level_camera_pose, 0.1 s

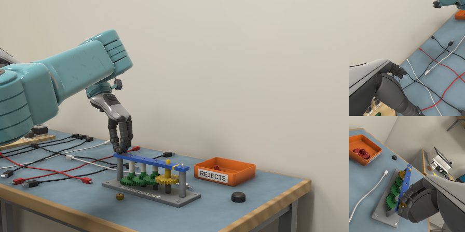R -139 280 1136, 1 100 1, 62 0 -78, 8, tips 15 34 124, 24 58 125, 6 57 125. L -449 169 1287, 0 100 0, -62 0 -78, 96, tips 15 12 123, 21 -106 124, 4 -106 125. Base. Camera 375, 0 17 98, 100 1 0
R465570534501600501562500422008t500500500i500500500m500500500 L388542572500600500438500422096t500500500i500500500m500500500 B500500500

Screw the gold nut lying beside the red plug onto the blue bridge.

R465570534501600501565500424009t500499500i500501500m500501500
